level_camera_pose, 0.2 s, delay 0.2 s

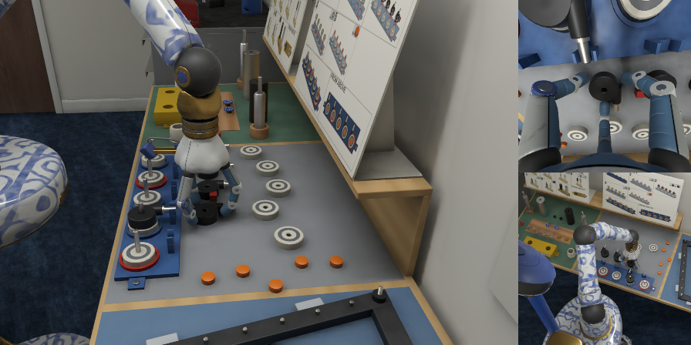R -92 457 683, 0 100 -1, 49 1 87, 55, tips 0 -35 146, 31 18 146, -31 18 146. Base. Camera 479, 1 49 87, 100 -1 0
R477614421500600499549501587055t500500500i500500500m500500500 B500500500

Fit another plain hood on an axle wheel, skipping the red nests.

R477616420500600499549501587055
